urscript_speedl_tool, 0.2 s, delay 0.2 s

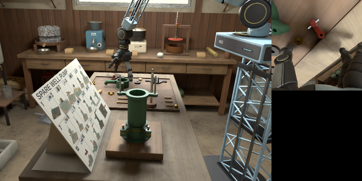R -81 474 1483, -6 100 8, -61 -10 78, 152, tips 0 -93 176, 30 125 156, 0 90 178, -30 125 157. Base. Camera 1392, 1 37 93, 100 -2 0

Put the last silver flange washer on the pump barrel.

speedl(in_tool([0.018, -0.019, -0.002, 0.00, 0.00, 0.00]), a=5)
rq_move(0)
set_thumb([0.000, 0.000, 0.000])
set_index([0.000, 0.000, 0.000])
set_middle([0.000, 0.000, 0.000])
set_ring([0.000, 0.000, 0.000])
set_base([0.000, 0.000, 0.00])
